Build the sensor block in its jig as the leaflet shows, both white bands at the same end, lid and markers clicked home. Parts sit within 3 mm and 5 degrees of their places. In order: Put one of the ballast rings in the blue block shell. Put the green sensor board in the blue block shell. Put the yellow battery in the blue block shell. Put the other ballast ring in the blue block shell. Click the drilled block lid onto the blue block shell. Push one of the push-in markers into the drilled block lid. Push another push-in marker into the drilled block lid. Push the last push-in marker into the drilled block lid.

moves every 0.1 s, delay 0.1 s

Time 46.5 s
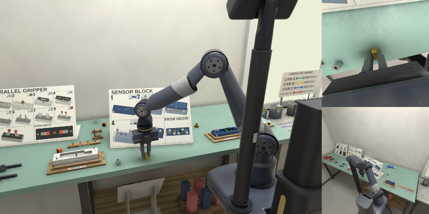C520 R483637478500600500595500530016e551529463

hold
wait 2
R500486500
R502471501
R508461504
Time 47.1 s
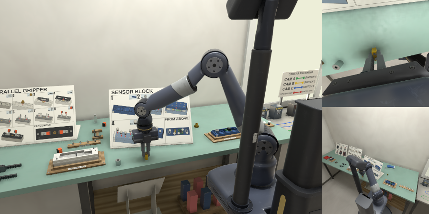C520 R483635478500600500595500530011e552528463

R516459508
R529470514500501499500
R540485519
R544495521
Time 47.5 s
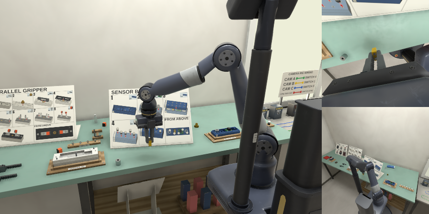C520 R488620480499600500595501530011e563522462

R546498522
R546499523
R545500522
R545500522
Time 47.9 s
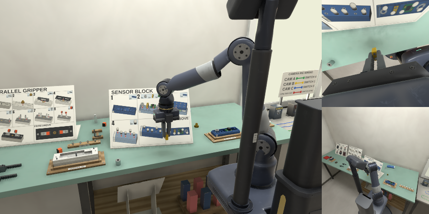C520 R509618492500600500596500529011e577517463

R547499522500501500500
R546499522
R546500523
R545500523
